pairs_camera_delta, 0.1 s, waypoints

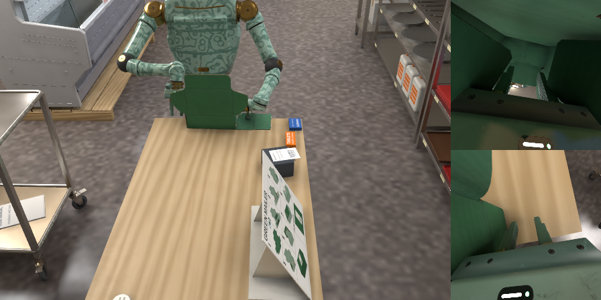R -240 -180 2202, -1 99 12, -99 -3 11, 35. L -37 -203 2179, -97 10 23, -14 57 -81, 48. Base. Camera 1176, -4 -81 -58

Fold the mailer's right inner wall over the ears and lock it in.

R: position x=-7 y=+13 z=+11 rotation rx=-0.2 ry=-5.5 rz=+7.8 | L: position x=+1 y=+1 z=+0 rotation rx=+0.7 ry=-0.1 rz=+0.0 grip=+1 | base forward=+0 left=+0 turn_left=+0.0
